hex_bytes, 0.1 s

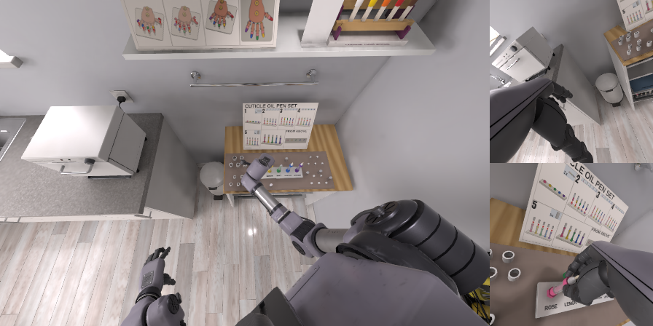R 93 841 350, -2 100 0, 51 1 86, 10, tips 15 35 124, 22 60 125, 5 59 125, -12 42 56, -28 39 51. L -290 731 -113, 0 100 0, 41 0 -91, 96, tips 15 12 123, 26 -105 124, 5 -106 125, -16 -106 122, -40 -102 103. Base. Camera 960, 0 92 40, 100 0 0

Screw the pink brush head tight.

80580480380680AACCFFF80C7F1804800800800800800800800800800800800800800800800800800800000800800800800800800800800800800800800800800800800800800
